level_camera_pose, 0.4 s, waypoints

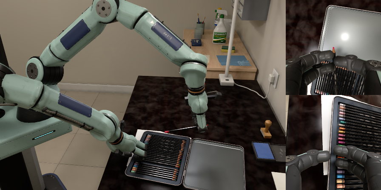R -53 765 874, 32 85 43, 94 -21 -28, 7, tips 0 -17 159, 15 9 159, -15 15 161. L 215 641 897, 19 97 13, 0 13 -99, 0, tips 0 12 159, 15 -8 160, -15 -8 160. Camera 785, -1 48 88, 100 2 0
R487691468532585543594479472007t500500500i500500500m500500500 L554660474519597513500513401000t500500500i500500500m500500500

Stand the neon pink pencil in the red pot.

R487691468532585543594479472004t500501499i500501500m500497498 L560654498526594523518519403000t500487492i500510494m500510494
